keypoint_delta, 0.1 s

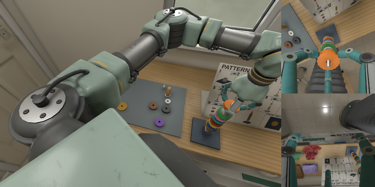R 534 230 -132, 0 100 0, -67 0 74, 142, tips 0 -82 147, 71 41 147, -71 41 147. L 332 431 267, 0 100 0, 98 0 -21, 49, tips 0 33 137, 28 -16 136, -28 -16 136. Base. Head 48 52. Camera 694, 0 79 61, 100 0 0

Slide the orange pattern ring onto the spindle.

R500500500500500500500501500 L500525500485501503514501497t500496498i496503499m504503499 B500500500
